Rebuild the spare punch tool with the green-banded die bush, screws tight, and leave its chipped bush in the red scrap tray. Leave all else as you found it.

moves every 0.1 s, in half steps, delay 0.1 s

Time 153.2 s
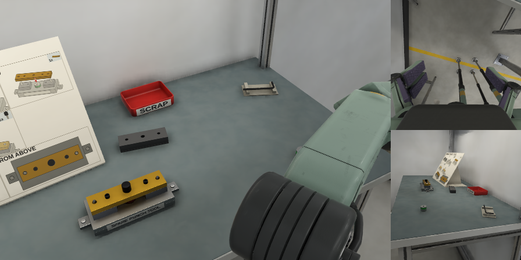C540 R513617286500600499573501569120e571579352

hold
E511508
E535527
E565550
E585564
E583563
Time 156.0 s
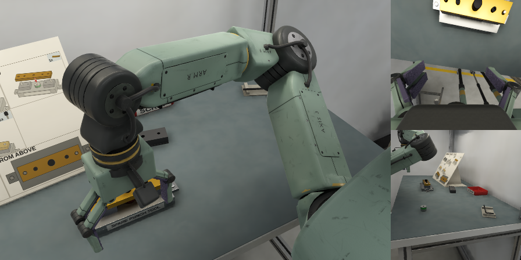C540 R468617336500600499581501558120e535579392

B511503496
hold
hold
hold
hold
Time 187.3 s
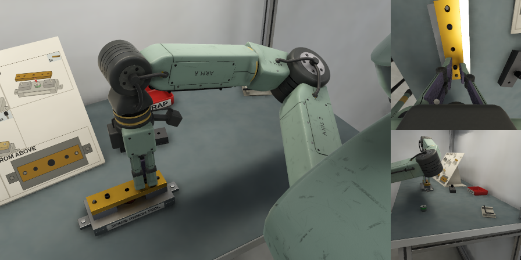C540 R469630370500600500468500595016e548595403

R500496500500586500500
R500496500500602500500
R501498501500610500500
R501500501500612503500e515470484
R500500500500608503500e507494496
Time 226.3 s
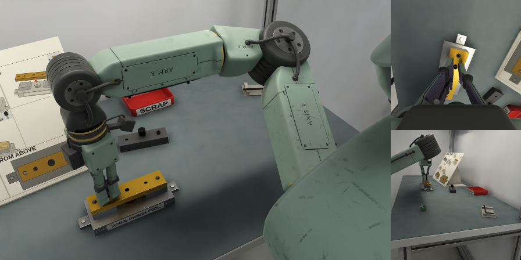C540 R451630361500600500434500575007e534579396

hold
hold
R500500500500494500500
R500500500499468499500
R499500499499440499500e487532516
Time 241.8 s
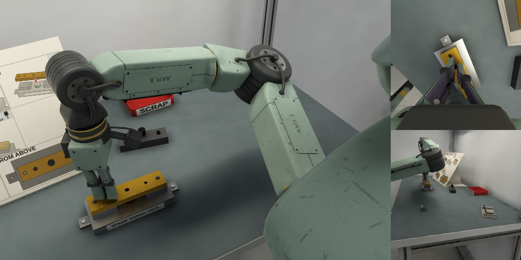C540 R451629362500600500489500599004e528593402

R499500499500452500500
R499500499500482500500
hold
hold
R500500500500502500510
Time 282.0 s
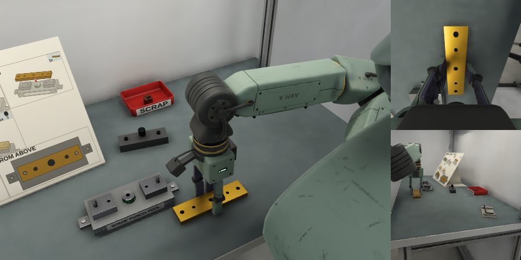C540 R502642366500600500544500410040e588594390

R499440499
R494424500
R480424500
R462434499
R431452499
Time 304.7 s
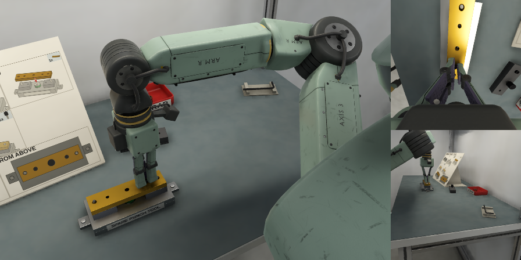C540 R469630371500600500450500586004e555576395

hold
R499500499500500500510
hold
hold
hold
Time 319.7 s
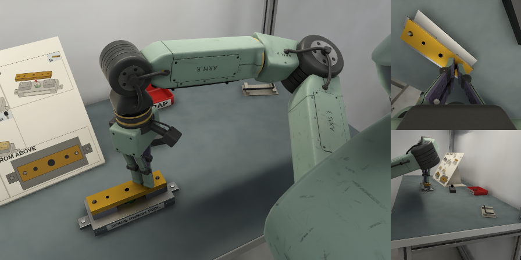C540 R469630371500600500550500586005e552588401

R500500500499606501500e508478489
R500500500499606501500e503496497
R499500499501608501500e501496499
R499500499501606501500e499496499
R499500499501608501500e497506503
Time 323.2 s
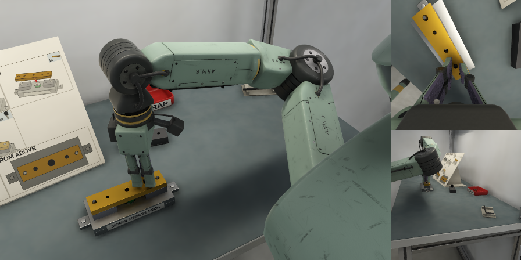C540 R469630370500600500498500600016e549594403

R500502500500472500500
R500500500500492500484
hold
hold
hold
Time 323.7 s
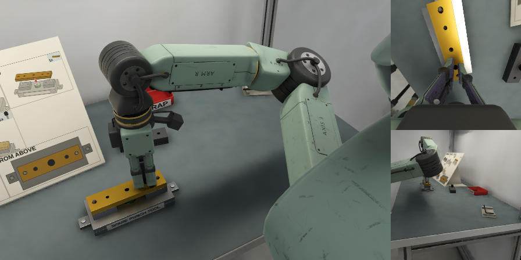C540 R469630370500600500478500598008e549596403

hold
hold
R499500499500518500500
R500502500500548500500
R500502500500576500500
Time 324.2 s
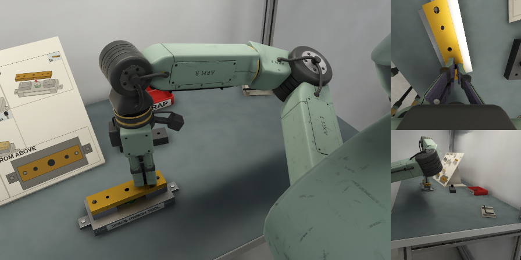C540 R469630371500600500488500599005e549595403

R500502500500596500500
R500502500500604500500e522444477
R500502500501606501500e518454479
R500502500501610501500e510476487
R500502500500608500500e501498499
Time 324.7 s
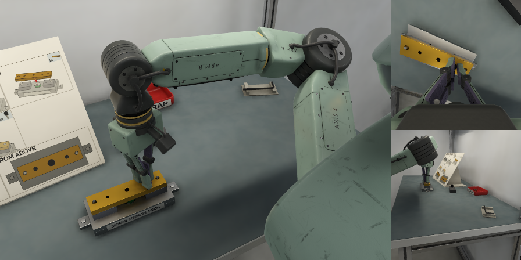C540 R469630370500600500579500561004e554583398

R499502499500608500500e497504503
R499502499501606501500e500500500
R499502499501606501500e499502501
R499502499501610501500e500494497
R499502499500608500500e500496497
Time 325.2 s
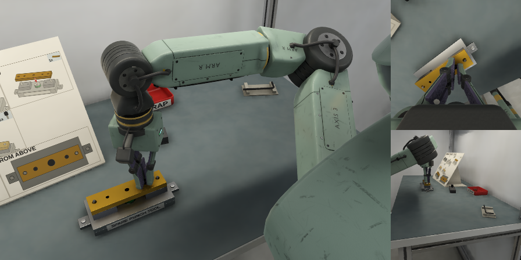C540 R469630370500600500597500475004e554583398

R497502500500610500500e497506503
R497502500501600501500e499502501
R497502500501584501500e500500500
R499502501500560500500e496508504
R499502501500528500500
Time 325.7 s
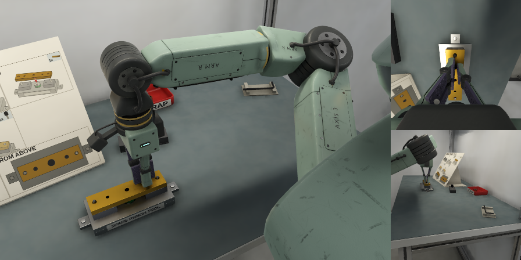C540 R469630370500600500539500408004e554582398

hold
hold
R499502501500498500510
hold
hold
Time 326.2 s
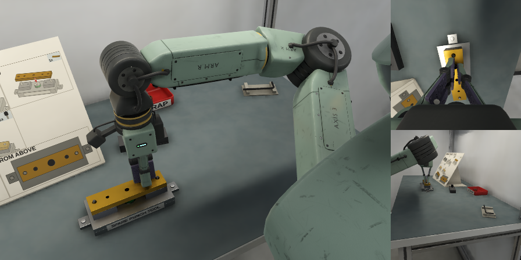C540 R469630370500600500533500406008e553583398

hold
R501498499
R500496500
R500492500
R500484500
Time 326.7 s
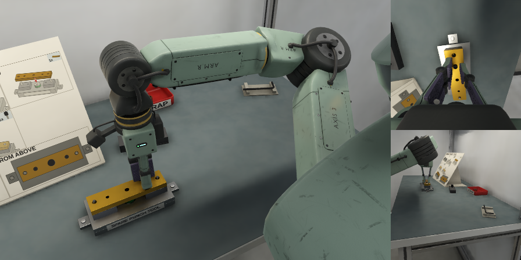C540 R469630370500600500533500406016e553583398

R500474503500502500500
R497468509500508500500
R492466520500518500500
R481472543500540500500e493486493
R471478567500560500500e482504504
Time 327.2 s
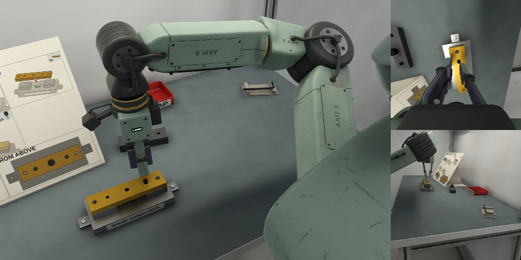C540 R468622373500600500523500403016e553580397

R464488588500576500500e477502503
R460496598503586500500e476488496
R458502602503592500500e466502503
R458508602501592501500e460514509
R463514589501578501500e465508505
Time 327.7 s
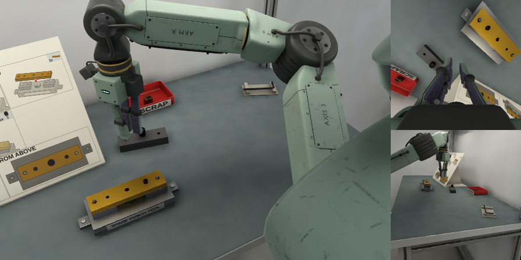C540 R457621401501600499442499419016e544580398

R469512571504562501500e470500499
R481508545504542501500
R490504524501522501500
R496502510501508501500
hold
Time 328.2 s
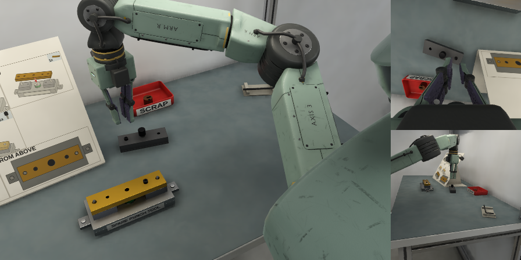C540 R452623412500600499418500443016e539581398

hold
hold
hold
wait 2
R499510499
R499524499
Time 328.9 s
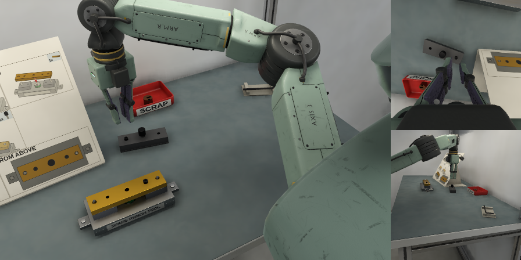C540 R452623412500600500418500443016e539580398

R499544499
R500560500
R501554499
R500540497
R499524499
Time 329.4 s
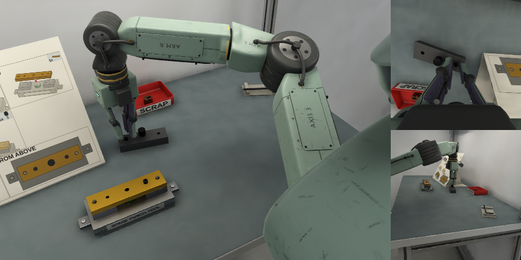C540 R452635412500600500418500443016e541585400

R500512500
R500504500
hold
R500500500500500500484
hold
hold
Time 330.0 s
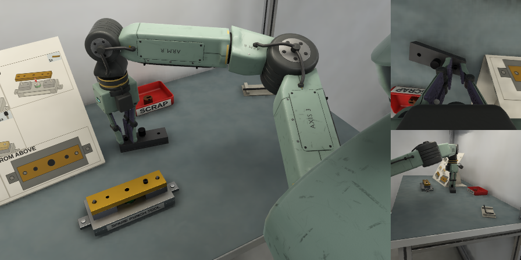C540 R452638412500600500418500443016e541587401

hold
hold
hold
hold
hold
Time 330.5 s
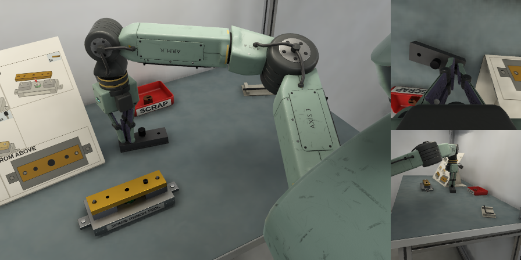C540 R452638412500600500418500443005e541587401

R501498501
R501494501
R500482500
R499470499
R500456497500498500500
R500446494500494500500
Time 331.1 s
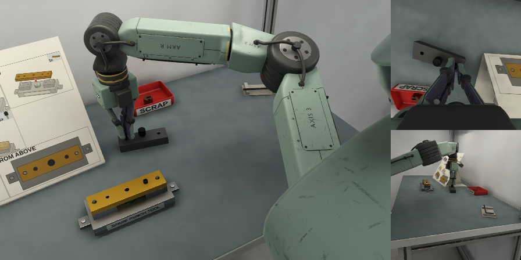C540 R452634412500600500418500443004e541585400

R500446477500484500500
R497452455500468500500
R498464425501444499500
R499480407500424497500
R499490409499412499500
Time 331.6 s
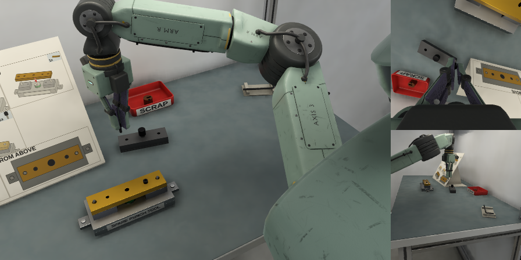C540 R452621402499600501435500424004e540580398

R499494421499406499500
R501500445497406497500
R500502460497404497500
R500504475499406499500
R500504477500404500500e490520507
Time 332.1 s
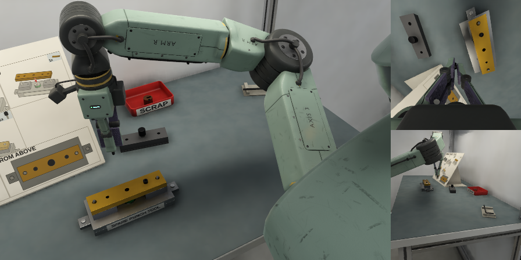C540 R451619383500600500517500401004e536585400

R500504477499402499500e494508503
R500504477499402499500e493506501
R498504479499404499500e496498499
R498504479500404500500e493504501
R500502477500404500500e496498499
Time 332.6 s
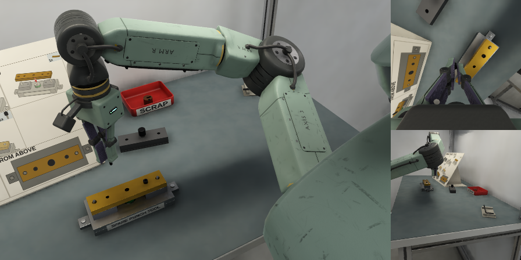C540 R451621377500600500588500453004e534587400

R500504477499404499500e494502500
R500504477499404499500e493500499
R500504477499404499500e494500500
R500502477500404500500e493506501
R500502477500404500500e494502500
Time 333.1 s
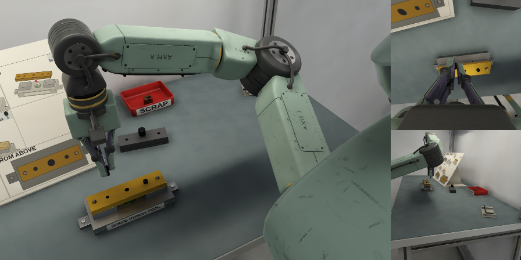C540 R451621371500600500591500541004e532587400

R500504477499402499500e490508502
R498504479499404499500e493498499
R500504477500402500500e492504500
R501502479500408500500e484520504
R500502480500416500500e477530506
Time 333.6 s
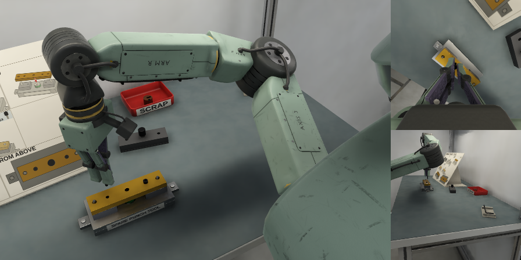C540 R451622365500600500524500597004e529588400

R498504484499432499500e484512502
R498502490500454500500e500492497
R500500494500476500500e507484496
R501500499500492500500
R500500500500498500500
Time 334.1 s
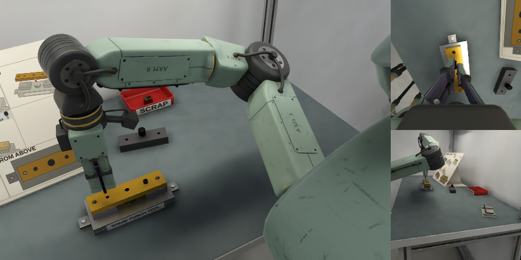C540 R451623361500600500470500596004e527590400

hold
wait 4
R501502501
R501506501
R501510501
R500514500
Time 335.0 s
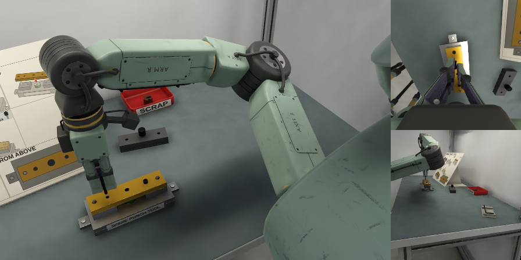C540 R451624361500600500470500595004e527590401

R500518500
R499520501
R499518501
R500516500
R500512500
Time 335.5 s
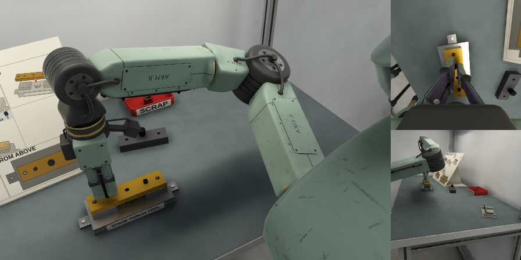C540 R451629361500600500470500595004e528593402

R500506500
hold
hold
R500502500500532500500
R500502500500570500500
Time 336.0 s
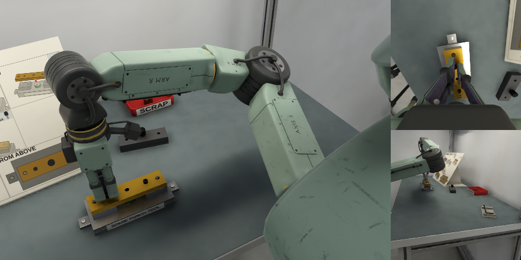C540 R451630362500600500478500598004e528592402

R500502500500596500500e520456489
R500502500501608501500
R500502500501616501500
R500502500499616501500e511480491
R500502500499614501500e500508503
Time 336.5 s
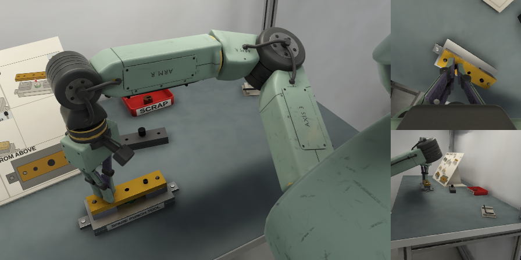C540 R451630361500600500563500578004e532582398

R500502500501614501500e500502500
R499502499501616501500e500500500
R499502499501618501500e497508503
R499502499500616500500e499500501
R499502499500614500500e499502501
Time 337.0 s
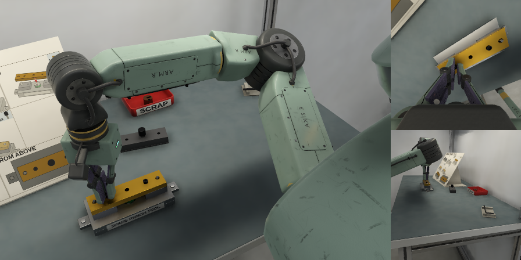C540 R452630361500600500598500481004e532583398

R499502499501616501500e501496499
R499502499501614501500e500500500
R499502499500616500500e494508503
R497502500500618500500e499498499
R499502501500616500500e499500499
